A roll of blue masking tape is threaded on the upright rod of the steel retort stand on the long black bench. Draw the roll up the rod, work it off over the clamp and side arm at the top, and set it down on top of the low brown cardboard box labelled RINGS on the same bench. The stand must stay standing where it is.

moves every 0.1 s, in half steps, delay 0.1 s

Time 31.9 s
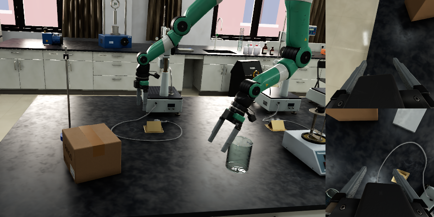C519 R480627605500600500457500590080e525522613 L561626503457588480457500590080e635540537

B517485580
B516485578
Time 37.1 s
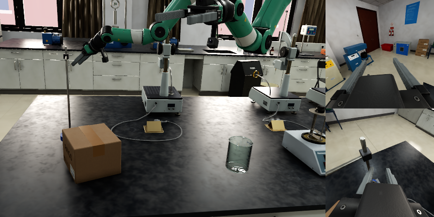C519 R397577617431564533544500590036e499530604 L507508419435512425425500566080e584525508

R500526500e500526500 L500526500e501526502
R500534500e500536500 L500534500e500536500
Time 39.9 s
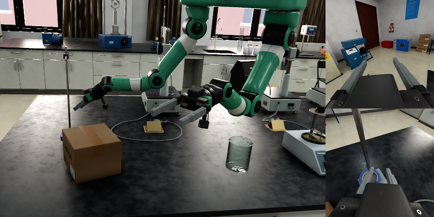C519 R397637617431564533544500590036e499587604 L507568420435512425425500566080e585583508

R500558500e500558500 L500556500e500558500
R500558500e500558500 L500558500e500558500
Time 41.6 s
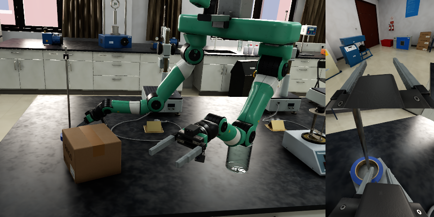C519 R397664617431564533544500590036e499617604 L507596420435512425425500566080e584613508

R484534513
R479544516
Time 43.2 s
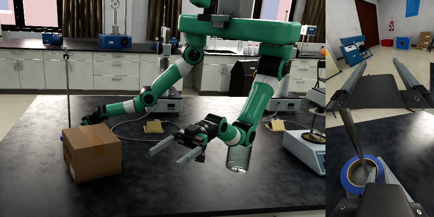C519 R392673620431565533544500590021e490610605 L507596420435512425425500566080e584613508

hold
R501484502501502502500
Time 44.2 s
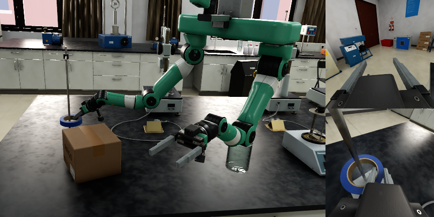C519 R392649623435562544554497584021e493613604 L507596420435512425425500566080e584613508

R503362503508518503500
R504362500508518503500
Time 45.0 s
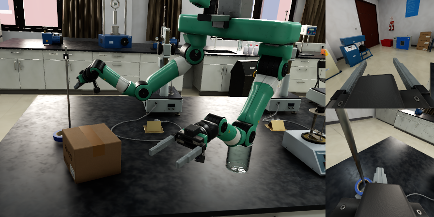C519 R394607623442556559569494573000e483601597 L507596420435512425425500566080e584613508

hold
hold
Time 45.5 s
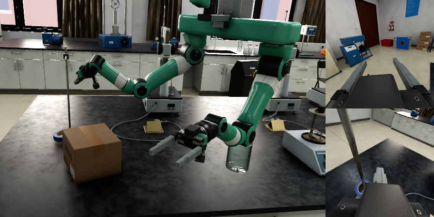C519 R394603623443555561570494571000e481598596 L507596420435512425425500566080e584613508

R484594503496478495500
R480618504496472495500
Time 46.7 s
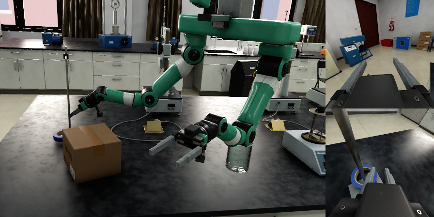C519 R387648623429562534540495592028e492612606 L507596420435512425425500566080e584613508

hold
hold
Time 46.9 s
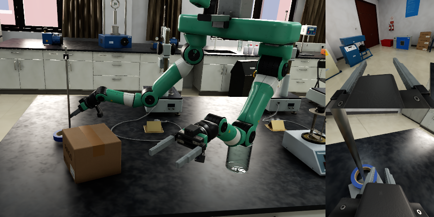C519 R387649623429562533539495592028e492612607 L507596420435512425425500566080e584613508

R500504500 L500504500
R500516500e500518500 L500518500e500518500
R500536500e500536500 L500538500e500536500
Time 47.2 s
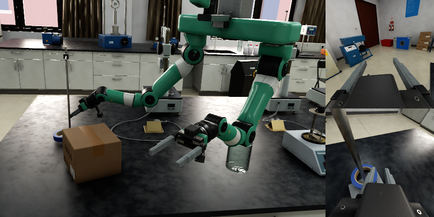C519 R387649623429562533539495592028e492612607 L507596420435511425425500566080e584613508

R500554500e500552500 L500556500e501552502
R500566500e500558500 L500564500e501558502
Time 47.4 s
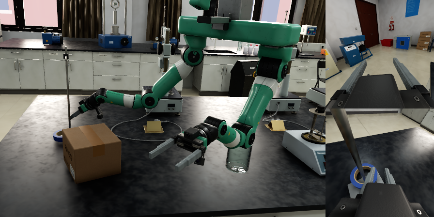C519 R387652623429562533539495592028e492614607 L507599420435512425425500566080e584615508

R500566500e500558500 L500564500e501560502
R500558500e500558500 L500558500e500558500
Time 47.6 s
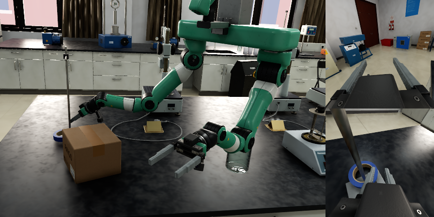C519 R387657623429562533539495592028e492618607 L507604420435512425425500566080e584619508

R500540500e500552500 L500540500e499548498
hold
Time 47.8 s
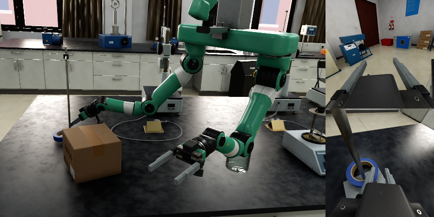C519 R387662623429562533539495592028e492623607 L507609420435512425425500566080e585624508

hold
hold
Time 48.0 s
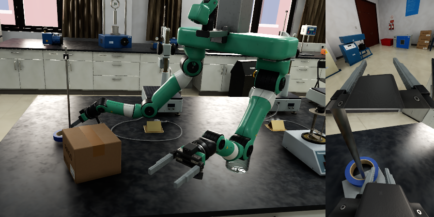C519 R387664623429562533539495592028e492627607 L507611420435511425425500566080e584627508

hold
R485508500498496501500
R470516500496492500500
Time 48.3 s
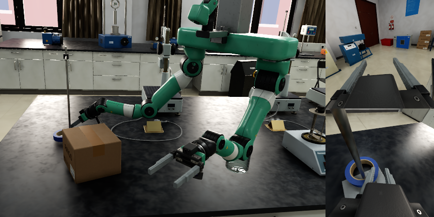C519 R387664623429562533539495592028e492627607 L507611420435511425425500566080e584628508

R462526499494488501500
R465530500494488501500
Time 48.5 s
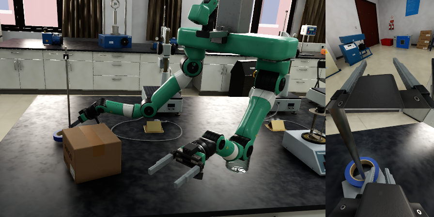C519 R386665623428562532538496593028e490626607 L507611419435512425425500566080e584628508

R476534500494490501500
R485534500496492500500
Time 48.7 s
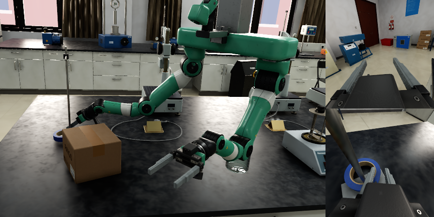C519 R382667623427562528535498594028e488624608 L507611420435512425425500566080e584628508

R489528500496494500500
R494524501
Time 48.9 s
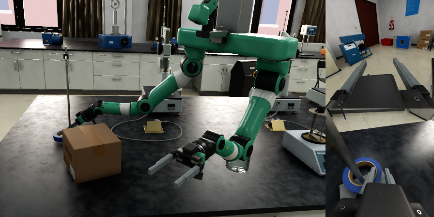C519 R381670623427563526532499595028e486622609 L507611420435512425425500566080e584628508

R496516502
hold
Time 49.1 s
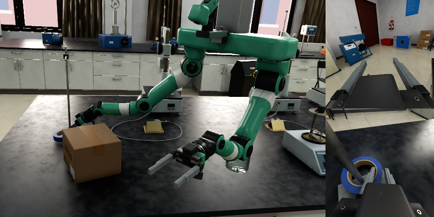C519 R380672623426563524531500595028e486621609 L507611420435512425425500566080e584628508

hold
hold
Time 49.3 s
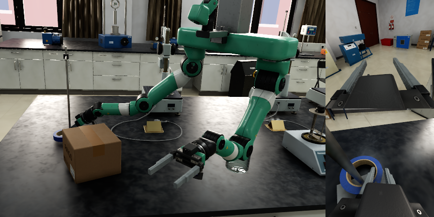C519 R380673623426563524531500595028e485621609 L507611420435512425425500566080e584628508

hold
R500500500500500500472
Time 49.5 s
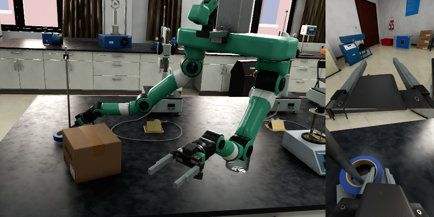C519 R380673623426563524531500595028e485621609 L507611420435512425425500566080e584628508

hold
hold
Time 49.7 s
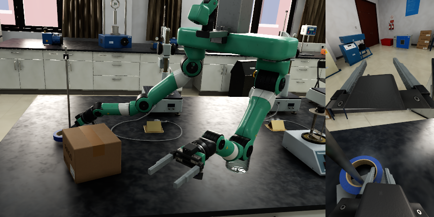C519 R380673624426563524531500595028e485621609 L507611420435512425425500566080e584628508

hold
hold
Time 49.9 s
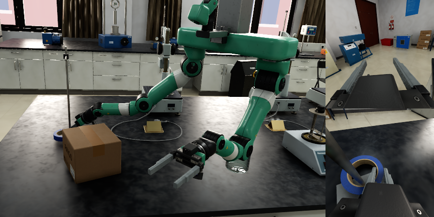C519 R380673624426563524531500595020e485621609 L507611420435512425425500566080e584628508

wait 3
R507500501502500499500
R514496503504502500500
R522490506505506502500
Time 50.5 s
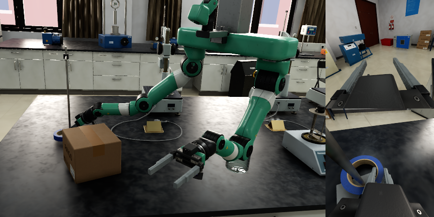C519 R380673624426563524531500595020e486622609 L507611420435512425425500566080e584628508

R527478508505510502500
R531458506502516506500
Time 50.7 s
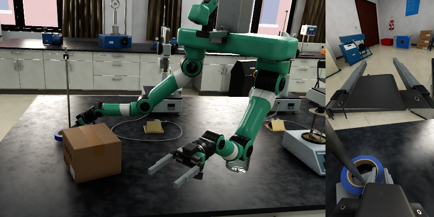C519 R382672624427563526532498595020e487623609 L507611420435512425425500566080e584628508

R533434505501520506500
R534406503501524508500
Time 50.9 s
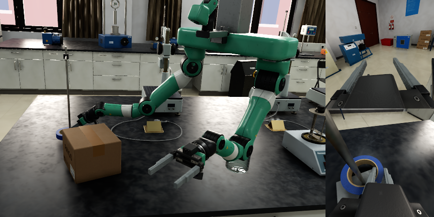C519 R385669625427562530536498593020e491626608 L507611420435512425425500566080e584628508

R533384501504524509500
R531370495507524510500
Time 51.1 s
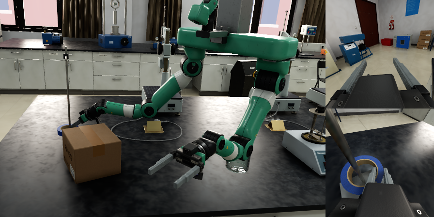C519 R387664625427560533540498592020e492627607 L507611420435512425425500566080e584628508

R525362493508524509500
R523358492510524509500
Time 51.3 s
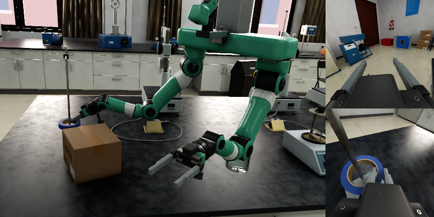C519 R389654625428558538546498589020e493628606 L507611420435512425425500566080e584628508

R519356494510524509500
R517356493510522509500
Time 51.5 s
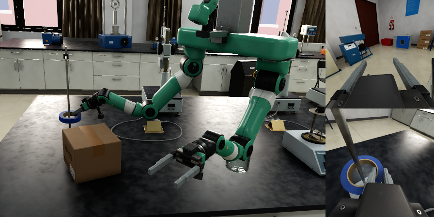C519 R391643624429555544551497586020e492627604 L507611420435512425425500566080e584628508

R512356493509522507500
R510356493509520507500
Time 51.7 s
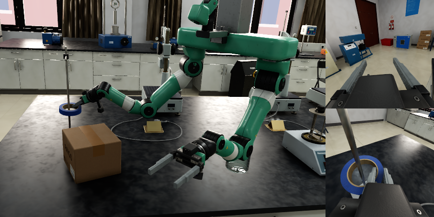C519 R393632623431553550557496582020e489624601 L507611420435512425425500566080e584628508

R508356494509518507500
R508356494510518509500
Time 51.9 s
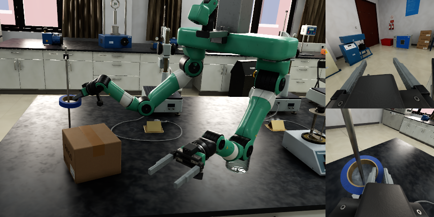C519 R394621623433550555561495579020e486620598 L507611420435512425425500566080e584628508

R508356494510516509500
R507356497512516508500
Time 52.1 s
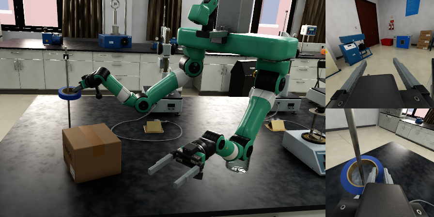C519 R395607622435547560566494575020e480612595 L507611420435512425425500566080e584628508

R506360498516516506500
R504372500518516507500
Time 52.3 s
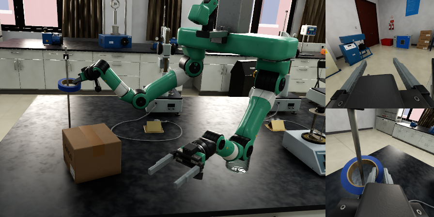C519 R395598622436544563568494573020e479609593 L507611420435512425425500566080e584628508

R504390500518514507500
R502424499
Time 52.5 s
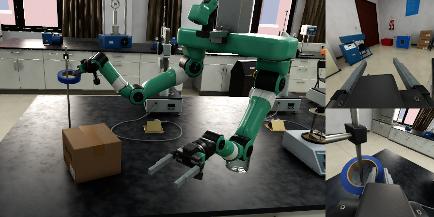C519 R395585622439539569572491569020e475601590 L507611420435511425425500566080e584628508

R500458500508504503500
hold
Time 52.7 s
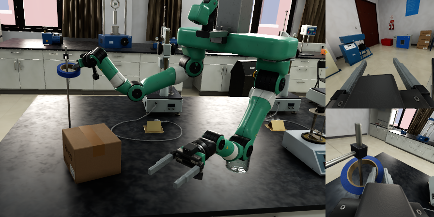C519 R396579622440536572574489566020e474598589 L507611419435512425425500566080e584628508

hold
hold
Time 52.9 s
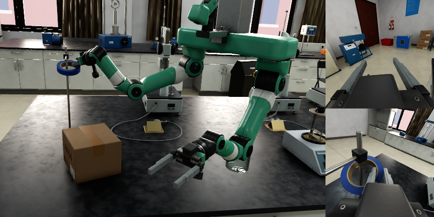C519 R396578622441535573574489566020e474598589 L507611420435512425425500566080e584628508

hold
R499476498508506503500
R499452498518512505500
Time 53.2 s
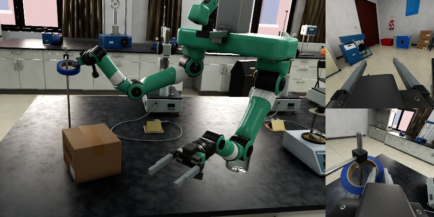C519 R396578622441535573574489566020e474598589 L507611420435512425425500566080e584628508

R500436496528514510500 L500500500
R504432494538514512500
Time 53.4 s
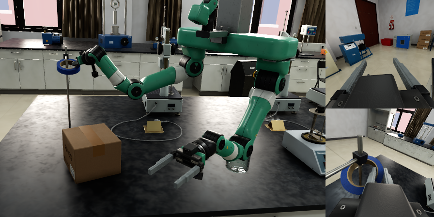C519 R396574622443530576577487563020e473595587 L507611420435512425425500566080e584628508

R506440489545510513500
R506446484548508514500
